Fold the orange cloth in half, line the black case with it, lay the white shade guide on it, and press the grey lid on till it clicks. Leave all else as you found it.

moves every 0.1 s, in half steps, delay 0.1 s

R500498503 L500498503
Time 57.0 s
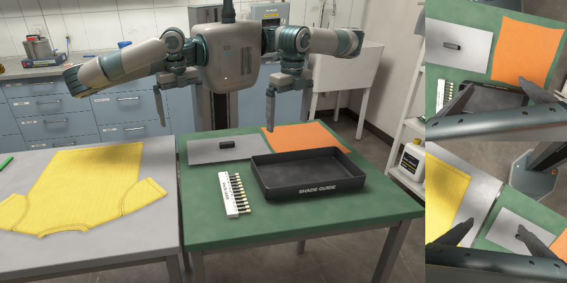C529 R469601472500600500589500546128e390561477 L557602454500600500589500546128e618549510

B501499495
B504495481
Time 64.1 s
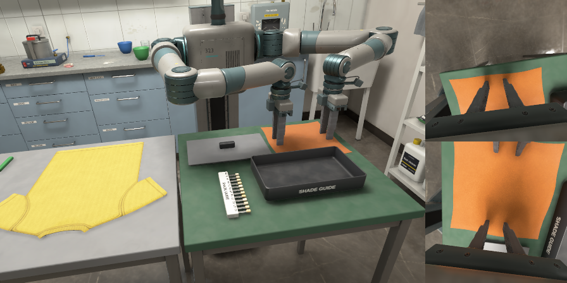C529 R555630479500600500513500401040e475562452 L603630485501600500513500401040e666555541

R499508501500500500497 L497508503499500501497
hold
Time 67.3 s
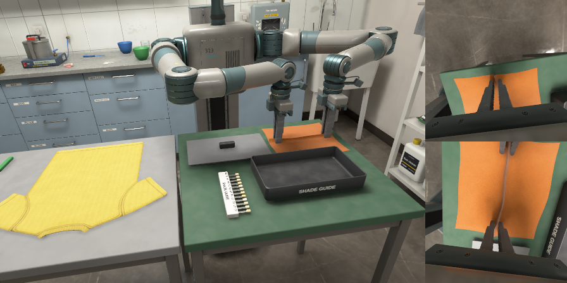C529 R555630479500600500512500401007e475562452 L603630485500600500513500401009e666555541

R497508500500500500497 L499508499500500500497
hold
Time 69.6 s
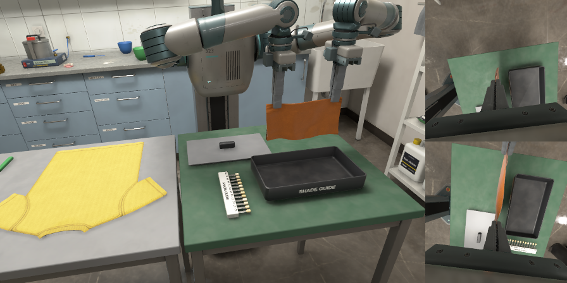C529 R545585449500600501513501401002e461533452 L593585456500600501514501401002e650533516

R460500400 L460500400
R466498417 L467500416
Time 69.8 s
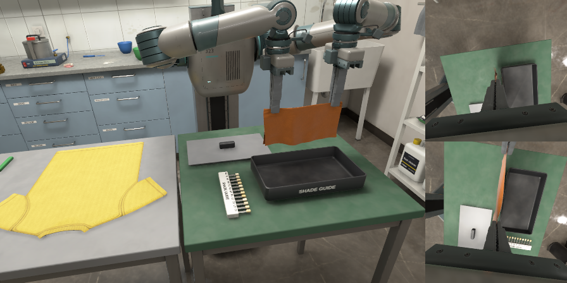C529 R541585439500600501513501401002e459534451 L588585445500600501514501401002e645533509

R473500435 L473498435
R482498461 L484498462
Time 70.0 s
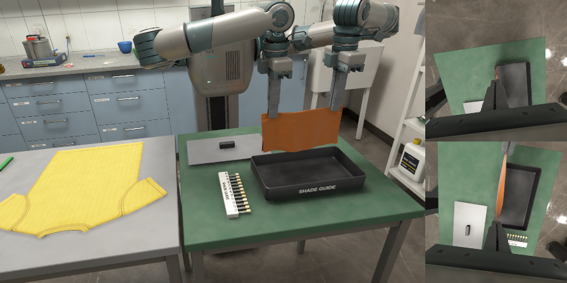C529 R539585434500600501513501401002e458534451 L587585441500600500514500401002e641533505

hold
hold
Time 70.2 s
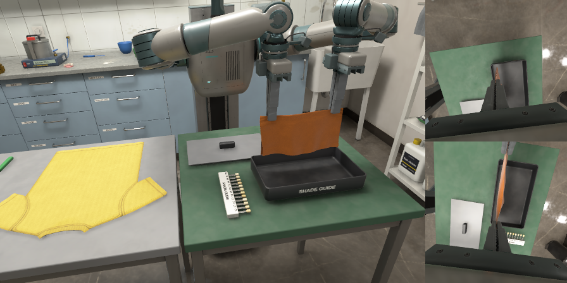C529 R539585432500600501513501401002e457535451 L586585439500600500514500401002e640533503

hold
R499498501
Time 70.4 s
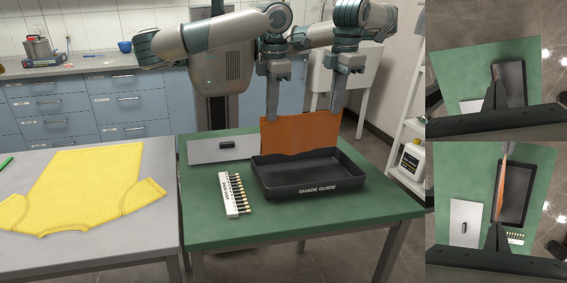C529 R539585432500600501513501401002e457534451 L586585439500600499514499401002e640533503

hold
hold
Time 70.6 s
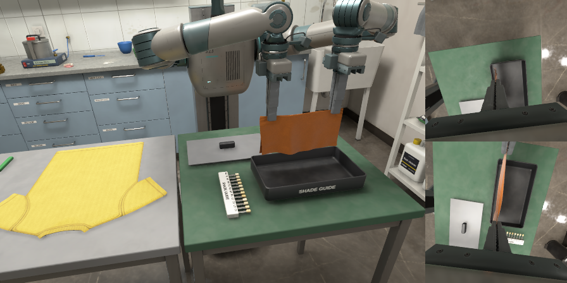C529 R539585432500600500513500401002e457534451 L586585438500600499514499401002e640533503

hold
hold
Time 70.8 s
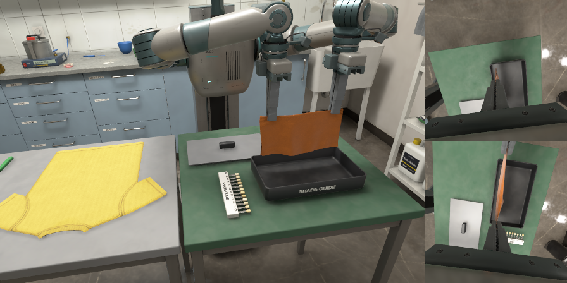C529 R539585432500600500513500401002e457534451 L586585438500600499514500401002e640533503

hold
hold
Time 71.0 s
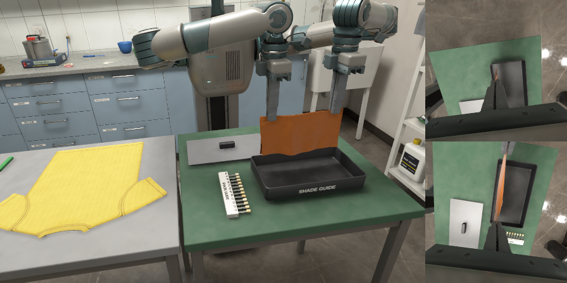C529 R539585432500600500513500401002e457534451 L586585438500600499514500401002e640533503

hold
hold
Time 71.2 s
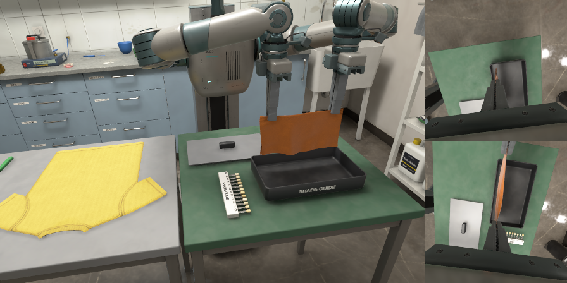C529 R539585432500600500513500401002e457534451 L586585438500600500514500401002e640533503

hold
hold
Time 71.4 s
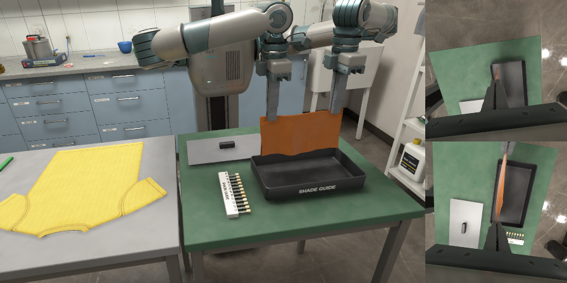C529 R539585432500600500513500401002e457534451 L586585438500600500514500401002e640533503

hold
hold
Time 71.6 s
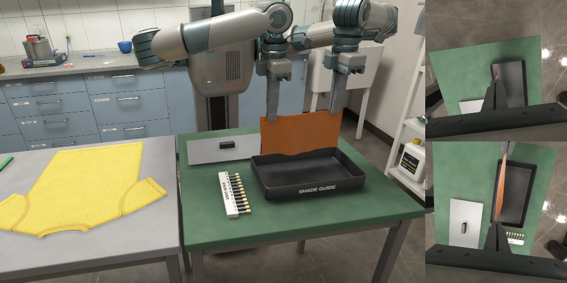C529 R539585432500600500513500401002e457534451 L586585438500600499514500401002e640533503

hold
hold
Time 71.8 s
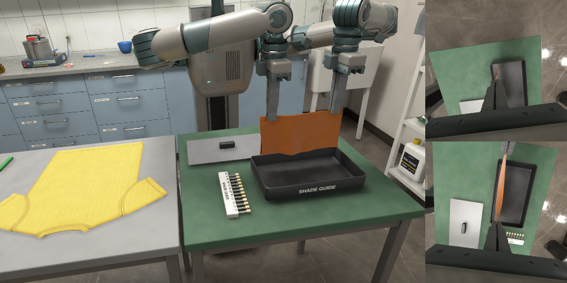C529 R539585432500600500513500401002e457534451 L586585438500600500514500401002e640533503

hold
hold
R496520504 L497520503
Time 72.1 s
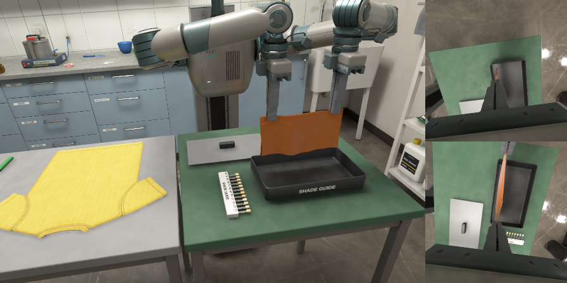C529 R539585432500600500513500401002e457534451 L586585438500600499514500401002e640533503

R494544506 L496544504
R494564503 L494564503
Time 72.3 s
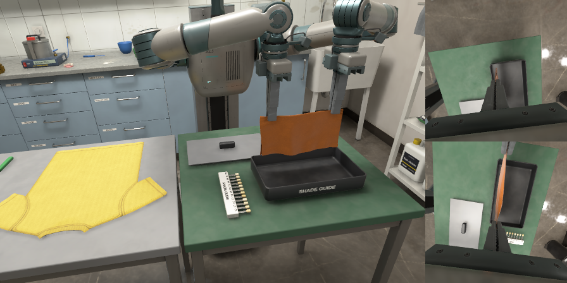C529 R539587432500600500513500401002e457536451 L586587439500600499514499401002e640534503

R496572496 L494572497
R498572484 L498570484
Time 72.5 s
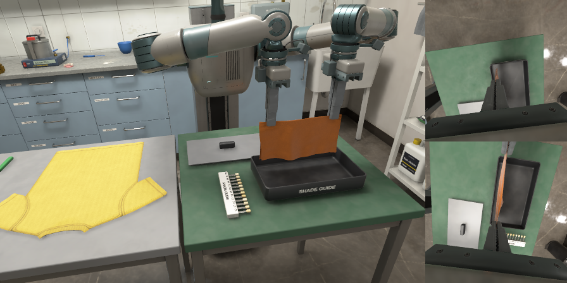C529 R538593432500600500513500401002e456540450 L586593439500600500514500401002e641537503

R499566472 L499566472
R502560460 L503560459
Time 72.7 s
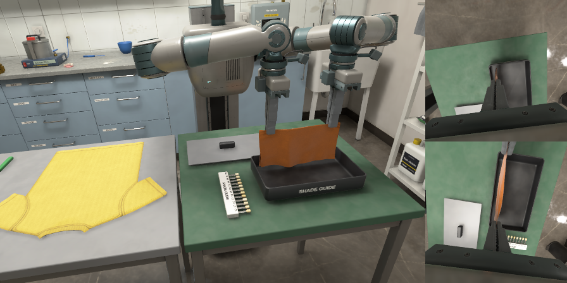C529 R538599430500600500513500401002e456543449 L586599437500600500514500401002e640541502

R503558453 L503556450
R505556449 L506556448
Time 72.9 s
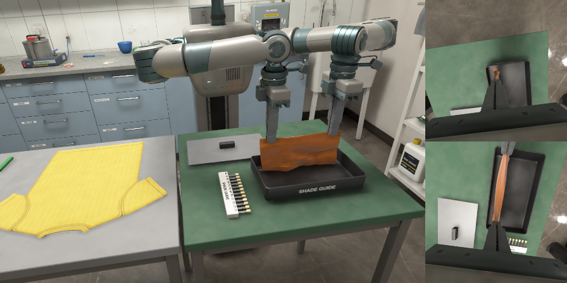C529 R539604427500600501513501401002e457546449 L586604434500600500514500401002e639543500

R505552446 L506554445
R505552446497500500500 L506554445e465524464
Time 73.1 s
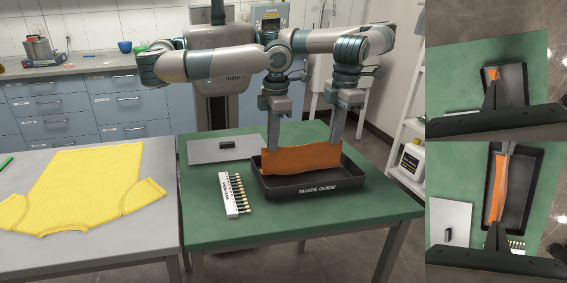C529 R540610421500600501513501401002e459549449 L587610428500600500514500401002e636546497

R506552445 L506552445499500499500
R506554445 L505552446
